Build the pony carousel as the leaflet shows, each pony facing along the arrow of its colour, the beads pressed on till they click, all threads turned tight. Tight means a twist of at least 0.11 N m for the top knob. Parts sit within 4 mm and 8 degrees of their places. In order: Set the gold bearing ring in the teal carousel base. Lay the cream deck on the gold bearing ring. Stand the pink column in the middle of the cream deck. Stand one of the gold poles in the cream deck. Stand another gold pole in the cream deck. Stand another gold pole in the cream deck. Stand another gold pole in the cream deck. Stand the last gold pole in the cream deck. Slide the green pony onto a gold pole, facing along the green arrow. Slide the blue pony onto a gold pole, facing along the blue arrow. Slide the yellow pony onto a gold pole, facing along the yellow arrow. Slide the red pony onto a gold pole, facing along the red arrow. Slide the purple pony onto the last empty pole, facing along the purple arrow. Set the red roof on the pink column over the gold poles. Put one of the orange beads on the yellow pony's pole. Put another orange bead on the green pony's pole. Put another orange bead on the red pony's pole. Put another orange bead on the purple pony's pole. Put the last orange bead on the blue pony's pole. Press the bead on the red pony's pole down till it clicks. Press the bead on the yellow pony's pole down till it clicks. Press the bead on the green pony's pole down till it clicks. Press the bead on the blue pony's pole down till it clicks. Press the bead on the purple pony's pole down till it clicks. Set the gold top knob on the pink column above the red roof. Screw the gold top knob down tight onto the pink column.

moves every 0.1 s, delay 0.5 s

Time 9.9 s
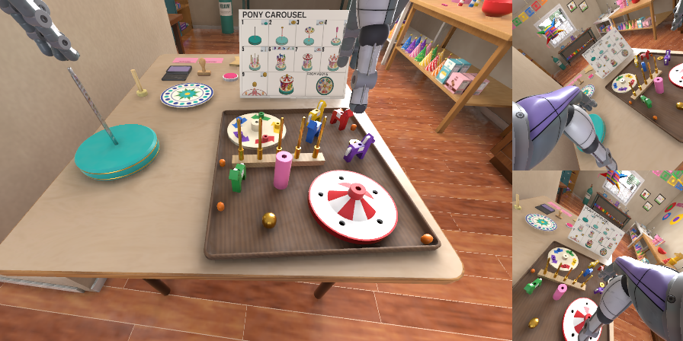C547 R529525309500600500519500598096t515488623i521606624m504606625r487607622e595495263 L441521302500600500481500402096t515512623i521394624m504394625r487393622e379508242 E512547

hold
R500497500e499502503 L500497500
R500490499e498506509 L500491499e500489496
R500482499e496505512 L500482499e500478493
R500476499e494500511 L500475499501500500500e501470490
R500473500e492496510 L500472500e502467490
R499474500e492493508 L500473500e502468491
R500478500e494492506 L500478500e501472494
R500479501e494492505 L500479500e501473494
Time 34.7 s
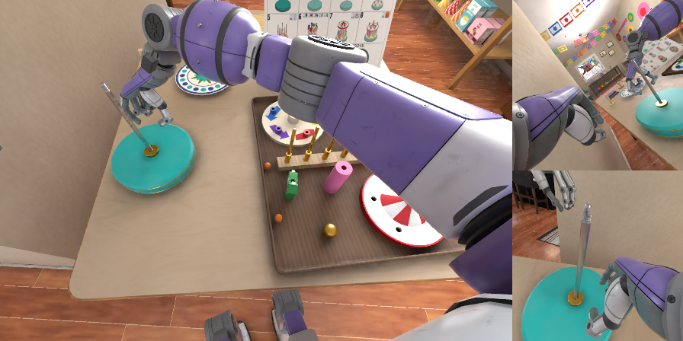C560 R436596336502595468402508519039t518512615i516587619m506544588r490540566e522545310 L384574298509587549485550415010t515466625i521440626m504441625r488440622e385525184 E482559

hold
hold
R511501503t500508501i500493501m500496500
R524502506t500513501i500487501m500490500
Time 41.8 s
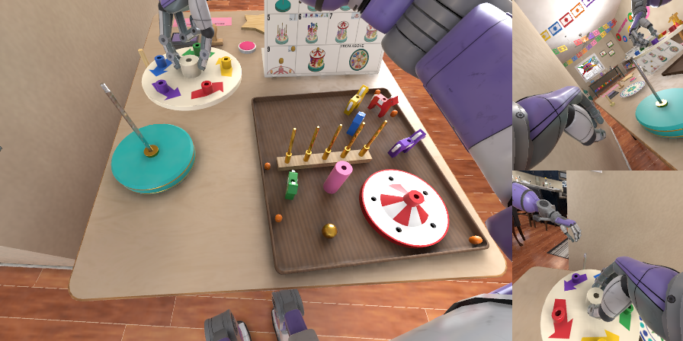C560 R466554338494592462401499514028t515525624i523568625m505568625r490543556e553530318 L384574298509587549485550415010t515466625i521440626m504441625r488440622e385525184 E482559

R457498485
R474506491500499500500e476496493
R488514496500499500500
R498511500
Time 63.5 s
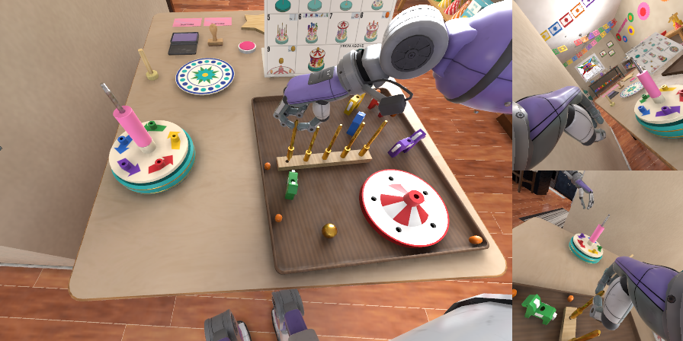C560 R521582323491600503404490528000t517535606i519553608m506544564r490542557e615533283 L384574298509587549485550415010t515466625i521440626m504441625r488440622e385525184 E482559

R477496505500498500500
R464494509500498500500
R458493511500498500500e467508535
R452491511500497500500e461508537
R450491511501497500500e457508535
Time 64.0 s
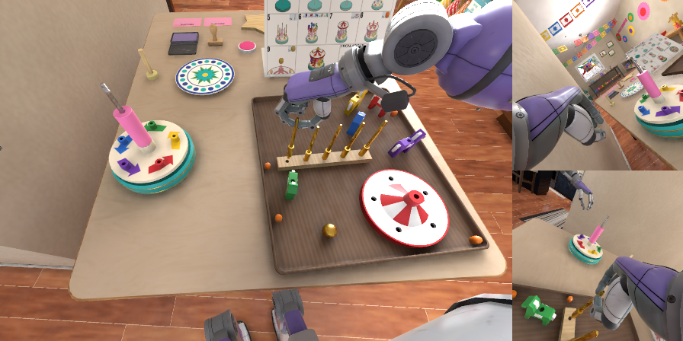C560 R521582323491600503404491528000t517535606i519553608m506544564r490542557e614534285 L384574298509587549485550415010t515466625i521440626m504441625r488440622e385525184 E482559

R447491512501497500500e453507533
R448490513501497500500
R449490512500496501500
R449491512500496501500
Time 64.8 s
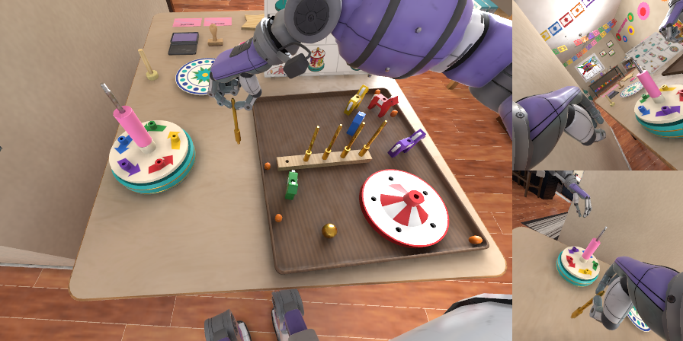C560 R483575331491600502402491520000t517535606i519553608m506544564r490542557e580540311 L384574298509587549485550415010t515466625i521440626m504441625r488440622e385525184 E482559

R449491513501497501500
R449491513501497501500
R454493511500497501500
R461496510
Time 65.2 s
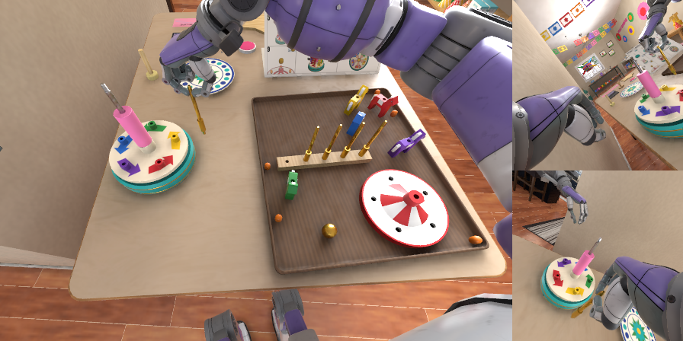C560 R462571336491600501401491515000t517535606i519553608m506544564r490542557e558539316 L384574298509587549485550415010t515466625i521440626m504441625r488440622e385525184 E482559

R475505506501499500500
R490513503
R499512502
hold
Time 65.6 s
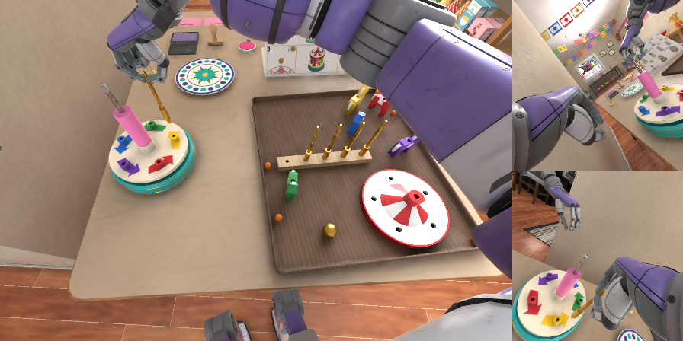C560 R440568341490600500401490510000t517535606i519553608m506544564r490542557e535535316 L384574298509587549485550415010t515466625i521440626m504441625r488440622e385525184 E482559

hold
hold
R499502501
R499503501
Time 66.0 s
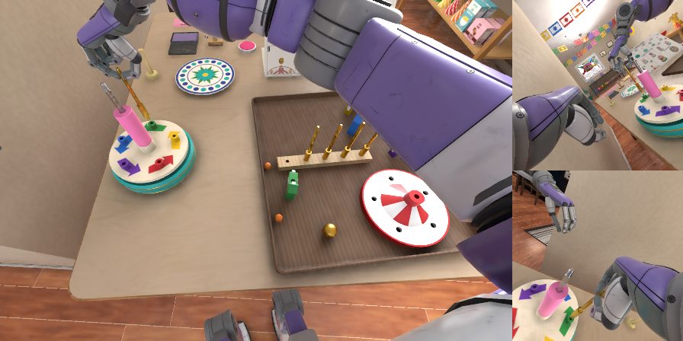C560 R431570342491600500401491508000t517535606i519553608m506544564r490542557e527536314 L384574298509587549485550415010t515466625i521440626m504441625r488440622e385525184 E482559

R499503500
hold
R500502500
R500502500
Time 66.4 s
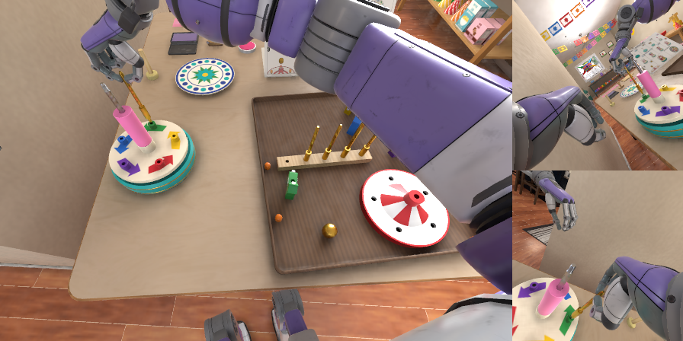C560 R432571343490600501401490508000t517535606i519553608m506544564r490542557e527536314 L384574298509587549485550415010t515466625i521440626m504441625r488440622e385525184 E482559

R500504500
R500504500
R500504500
hold
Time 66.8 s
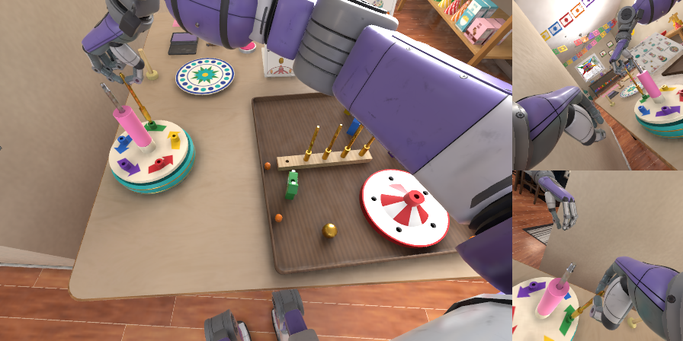C560 R431572343490600501401490508000t517535606i519553608m506544564r490542557e527536314 L384574298509587549485550415010t515466625i521440626m504441625r488440622e385525184 E482559

hold
hold
R500502500
R500505500
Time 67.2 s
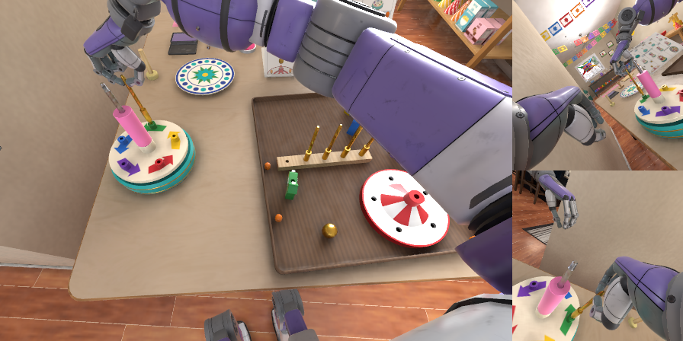C560 R431573343490600501401490508000t517535606i519553608m506544564r490542557e527537313 L384574298509587549485550415010t515466625i521440626m504441625r488440622e385525184 E482559

R500506500
R500506500
hold
hold
hold
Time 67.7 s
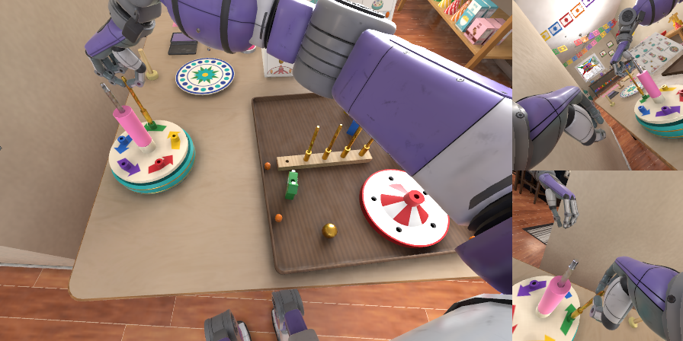C560 R431574343490600501401490508000t517535606i519553608m506544564r490542557e527538313 L384574298509587549485550415010t515466625i521440626m504441625r488440622e385525184 E482559

Rt501502499i501498499
R500499500t500500499i500499500
Rt500499500i500501500
Rt500498500i500502500
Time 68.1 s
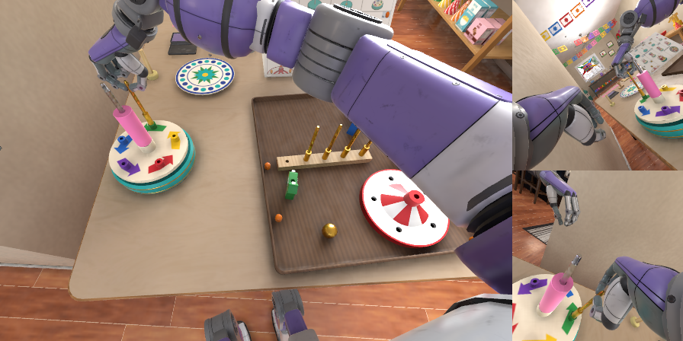C560 R431576343490600501401490508000t517535606i519553608m506544564r490542557e527539313 L384574298509587549485550415010t515466625i521440626m504441625r488440622e385525184 E482559

Rt500497500i500502499
Rt500497500i500503500
Rt499493500i498510500m500499504r500499503
Ri498510500m500500506r500499505
R500498500t500501500i499504500m500500506r500499506
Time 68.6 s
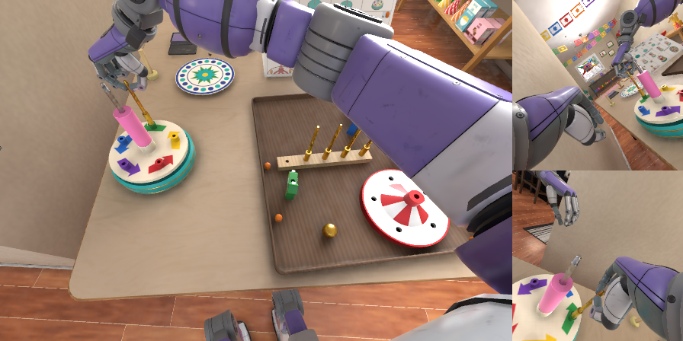C560 R431576343490600501401490508001t518533606i519555608m506544564r490542557e527539313 L384574298509587549485550415010t515466625i521440626m504441625r488440622e385525184 E482559

R500489500t500498500i499505500m500500506r500499506
R501479500i499505500e502487502
R506472499m500500503e507483504
R515472497500501500500r500500501
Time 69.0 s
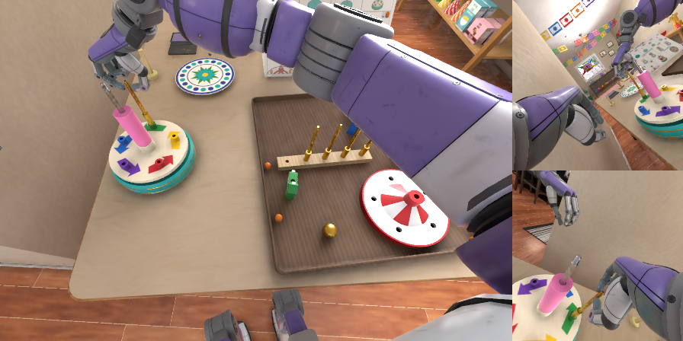C560 R431576343490600501401490508012t517527606i518564608m506544567r490541560e527539313 L384574298509587549485550415010t515466625i521440626m504441625r488440622e385525184 E482559

R530485494500502500500
R545498492499502500500
R552507490499502500500
R554508490499503500500
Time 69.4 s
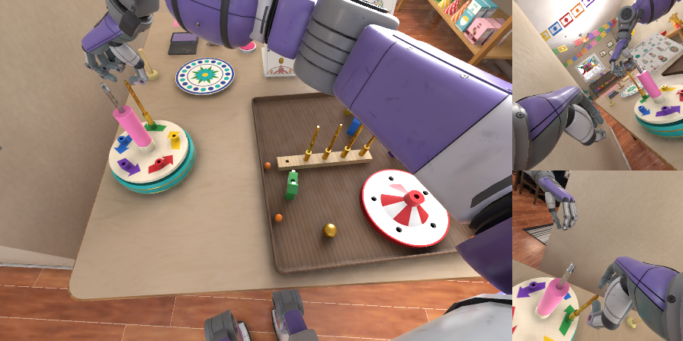C560 R432568343490600501401490508017t517525606i517569608m506544573r490540565e528534314 L384574298509587549485550415010t515466625i521440626m504441625r488440622e385525184 E482559

R553509489499503500500e556506496
R552509489499503500500e556504492
R552509490499503499500
R553509490499503499500
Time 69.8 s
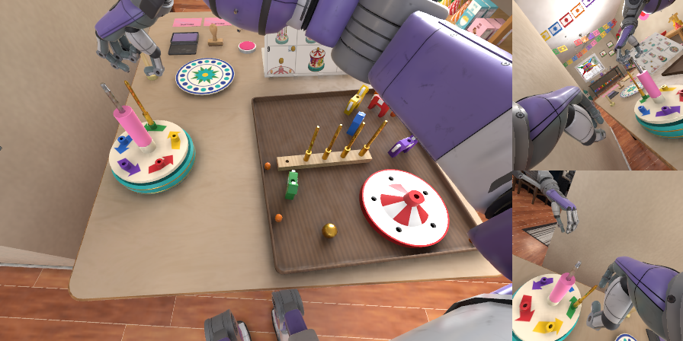C560 R448566340490599502401490511017t517525606i517570608m506544574r490540566e546535317 L384574298509587549485550415010t515466625i521440626m504441625r488440622e385525184 E482559

R552509490499502500500
R553509490499502500500
R554509490499503499500
R552508490500503499500e546494471
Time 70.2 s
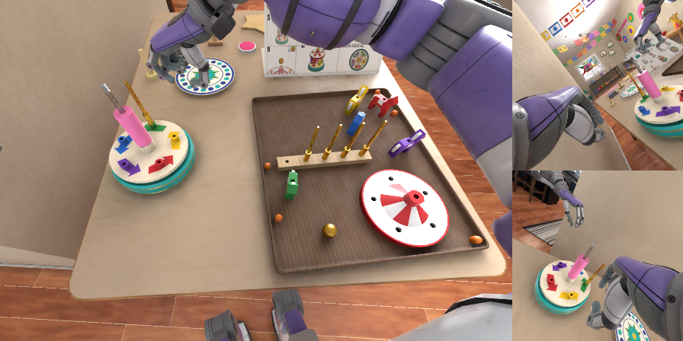C560 R470569336490599502402490516017t517525606i517570608m506544574r490540566e569538314 L384574298509587549485550415010t515466625i521440626m504441625r488440622e385525184 E482559

R553509489500503499500e546490467
R551509490499502500500
R552509490499503500500
R551508490499503500500
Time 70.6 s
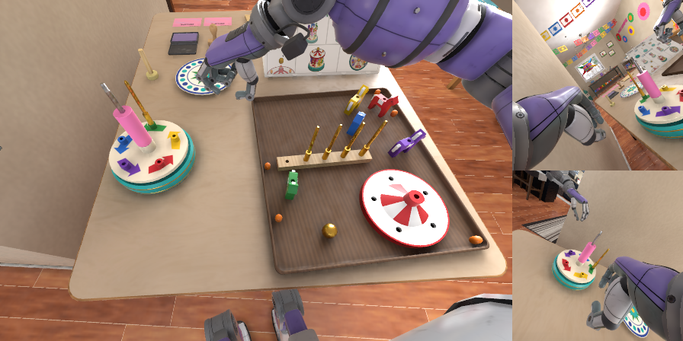C560 R492572332490599502403490520017t517525606i517570608m506544574r490540566e590539306 L384574298509587549485550415010t515466625i521440626m504441625r488440622e385525184 E482559

R549508491499503499500
R543508492500502499500
R529511494
R517514497
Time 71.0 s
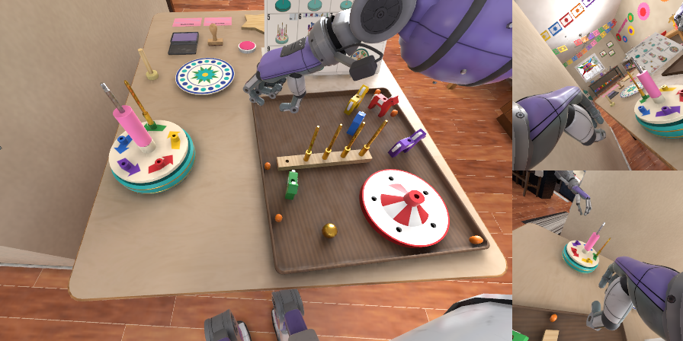C560 R514576328490599503403490524017t517525606i517570608m506544574r490540566e609535291 L384574298509587549485550415010t515466625i521440626m504441625r488440622e385525184 E482559

R507510499499500500500
hold
hold
hold
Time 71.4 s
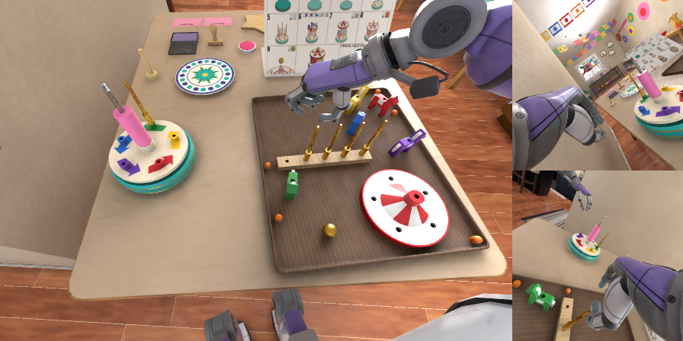C560 R531580325491600503404490527017t517525606i517570608m506544574r490540566e619529276 L384574298509587549485550415010t515466625i521440626m504441625r488440622e385525184 E482559

R500504500t501505500i501495500
R500508500500501500500
R500511500t500504500i500495500
R500511500i501495500
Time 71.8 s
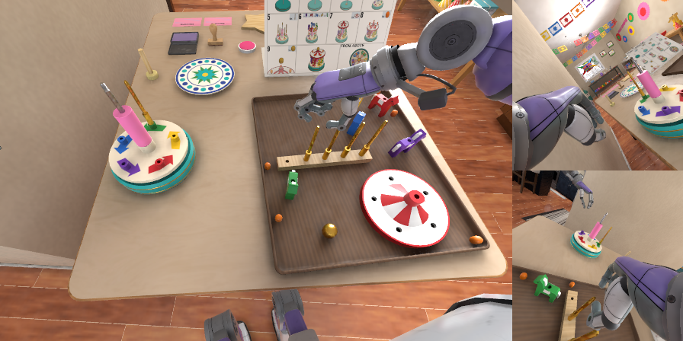C560 R533582324491600503404490527017t517525606i517570608m506544574r490540566e620528275 L384574298509587549485550415010t515466625i521440626m504441625r488440622e385525184 E482559

R500511500i501495500
R500509500t500502500i501495500
R500507500t500503500i500495500
R500504500t500504500i500495500
Rt500504500i500495500
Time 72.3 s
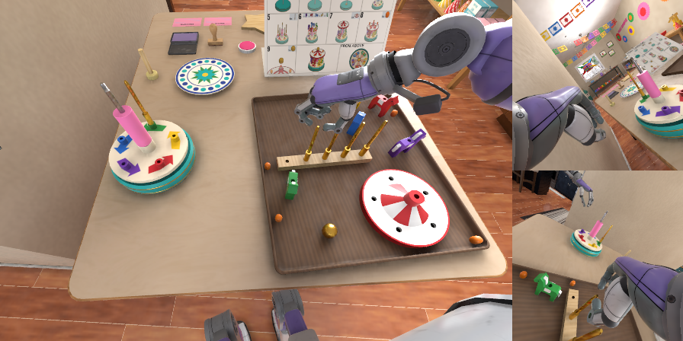C560 R533585324491600503404490528010t518529606i517565608m506544574r490540566e620529275 L384574298509587549485550415010t515466625i521440626m504441625r488440622e385525184 E482559

Rt500503500i501495500
Rt500503500i501495499
Rt500500499i500498498
Rt501502498i501497497m500500498r500500498
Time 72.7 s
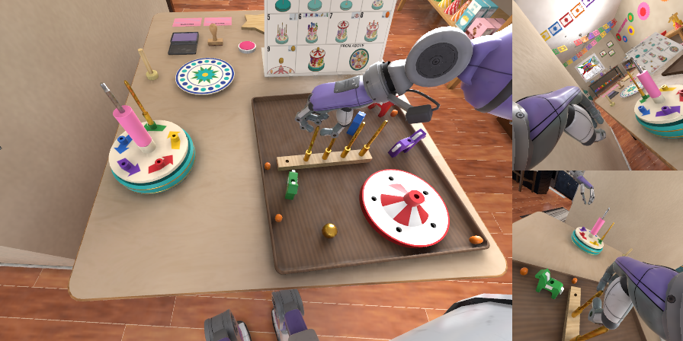C560 R533589324491600502405490528004t517532606i518558608m506544574r490540566e620530275 L384574298509587549485550415010t515466625i521440626m504441625r488440622e385525184 E482559

Rt501503497m500500497r500500497
Rt501505498i501496498m500500497r500500497
Rt500504499m500500497r500500497
R500498500m500500497r500500497
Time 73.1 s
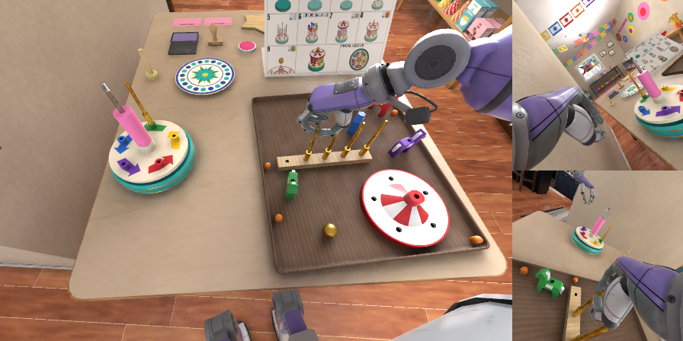C560 R533589324491600503405490528000t517534607i519554608m506544574r490540566e620530275 L384574298509587549485550415010t515466625i521440626m504441625r488440622e385525184 E482559

R500495500m500500497r500500497
R500491500m500500497r500500497
R500489500
R500488500m500500497r500501498
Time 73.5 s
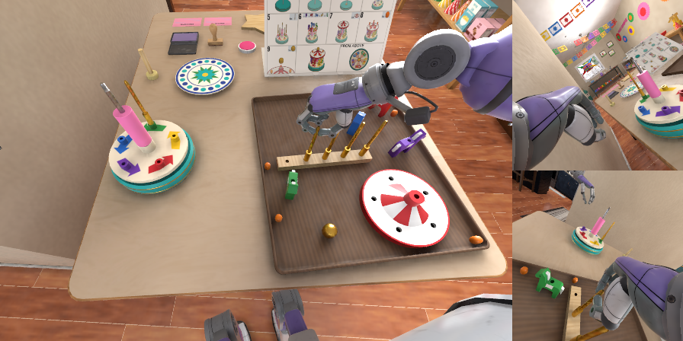C560 R533589324491600503405490528000t518535606i520554608m506544570r490540562e620530275 L384574298509587549485550415010t515466625i521440626m504441625r488440622e385525184 E482559

R500489500
R500490500
R500493500m500501499r500501499
R500496500
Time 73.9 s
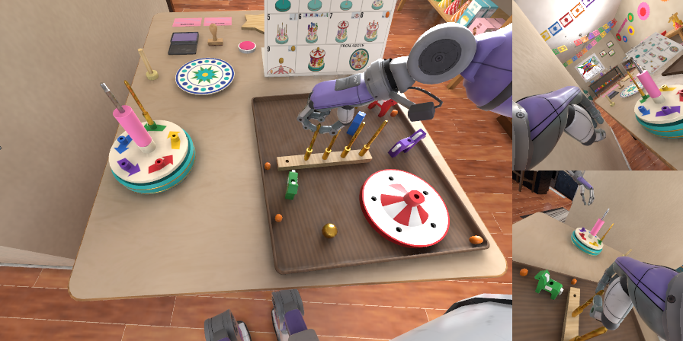C560 R533586324491600503404490528000t518535606i519554608m506544567r490540559e620529275 L384574298509587549485550415010t515466625i521440626m504441625r488440622e385525184 E482559

hold
hold
hold
R489496505500499500500
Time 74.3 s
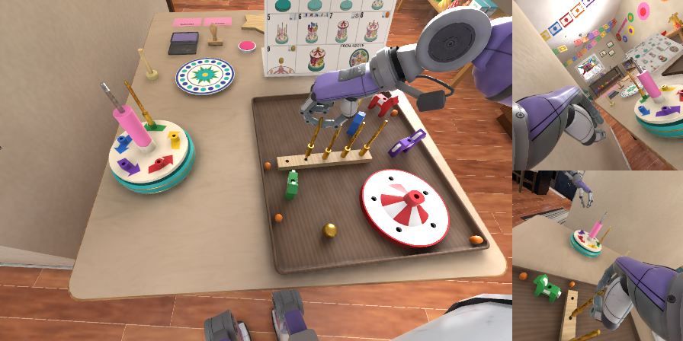C560 R533582324491600503405490528000t518535606i519554608m506544564r490541557e620528275 L384574298509587549485550415010t515466625i521440626m504441625r488440622e385525184 E482559

R477491511500498500500
R464486517500497500500
R456483519500497500500e470512542
R450481519500496499500
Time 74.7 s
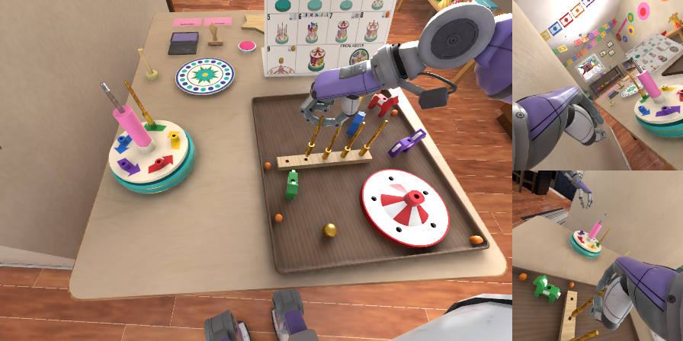C560 R533581324491600503405490528000t518535606i519554608m506545564r490542557e620528275 L384574298509587549485550415010t515466625i521440626m504441625r488440622e385525184 E482559

R448480518501496499500
R447480516501496500500
R448479514500496500500
R447479512500496500500
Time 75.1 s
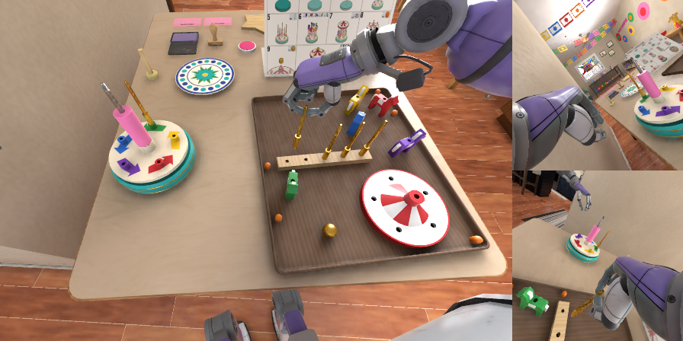C560 R520577330490600502404490525000t518535606i519554608m506545564r490542557e612534287 L384574298509587549485550415010t515466625i521440626m504441625r488440622e385525184 E482559

R445479510501496500500
R446479507501496500500e449490524
R446479505501496501500e449487520
R445479503501496501500
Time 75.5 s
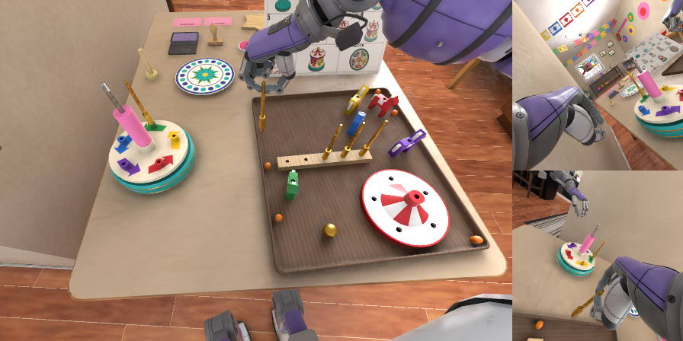C560 R498568337492600501402491519000t518535606i519554608m506545564r490542557e593536304 L384574298509587549485550415010t515466625i521440626m504441625r488440622e385525184 E482559

R446480501501496500500
R446479498501496500500
R445479496500496500500
R445479494500496501500e445482499
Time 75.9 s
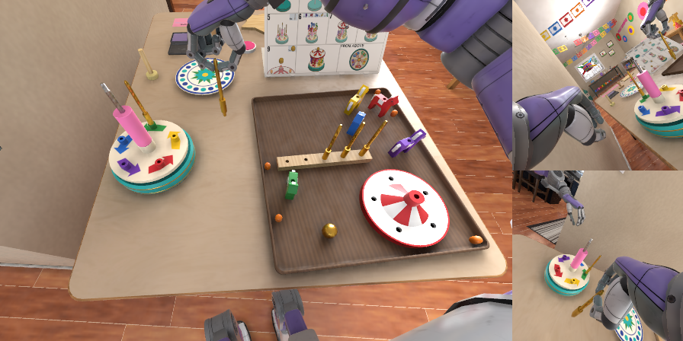C560 R475559340492600501401492513000t517535606i519554608m506545564r490542557e571533315 L384574298509587549485550415010t515466625i521440626m504441625r488440622e385525184 E482559

R446482492501496501500e448482494
R446490490501496501500t502504498i500496499r500501500
R447502488501497500500
R456523489501498500500
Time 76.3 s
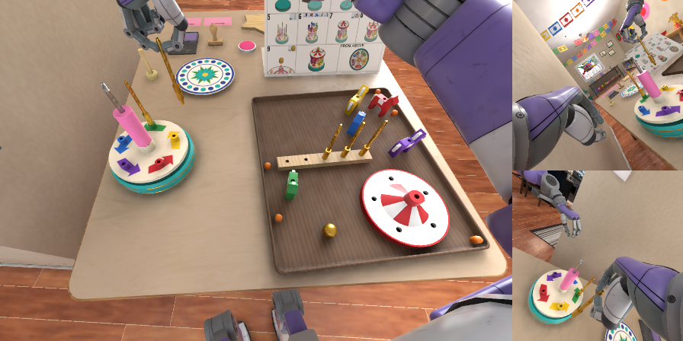C560 R453551339492600500401492506000t517535606i519554608m506545564r490542557e547527318 L384574298509587549485550415010t515466625i521440626m504441625r488440622e385525184 E482559

R465539491501498501500 L500500500
R474546493500498501500e481517492
R479543493e485509494
R487534496501499501500e493504497
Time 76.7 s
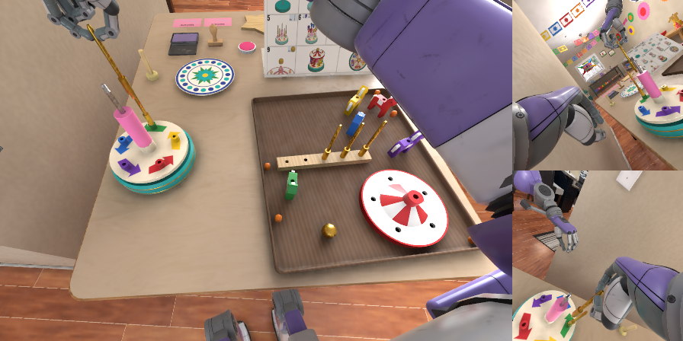C560 R430547334492600500400492501000t518535606i519554608m506545564r490543557e525522314 L384575298509587549485550415010t515466625i521440626m504441625r488440622e385525184 E482559

R494526498e499505499
R499515501e501504500
R501506500e501501501
hold
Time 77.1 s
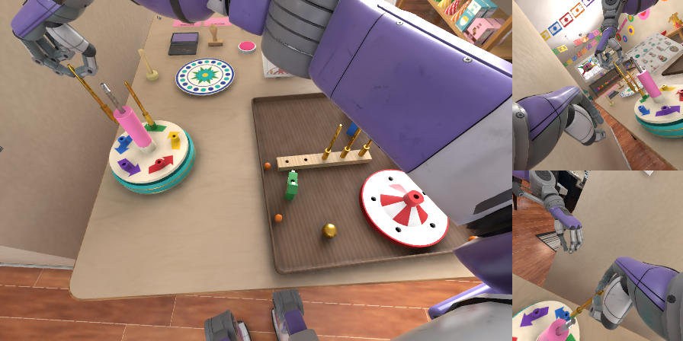C560 R418564330492600500400492498000t519535606i519553608m506545564r490543557e515527309 L384574298509587549485550415010t515466625i521440626m504441625r488440622e385525184 E482559

hold
R498501499
R497502499
R497502499
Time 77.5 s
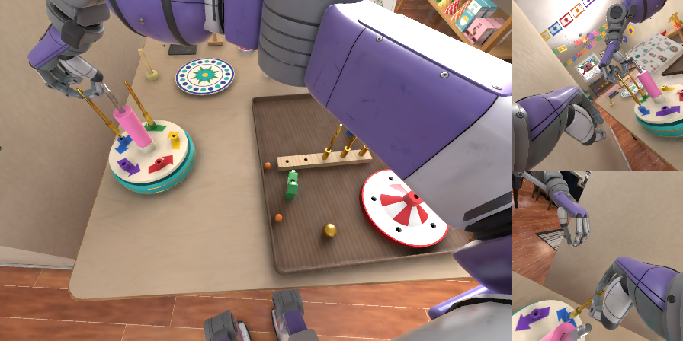C560 R416571330491600500400491497000t519535606i519553608m506545564r490543557e514529309 L384574298509587549485550415010t515466625i521440626m504441625r488440622e385525184 E482559

R499502499
R500502499
R500503500
R500504500
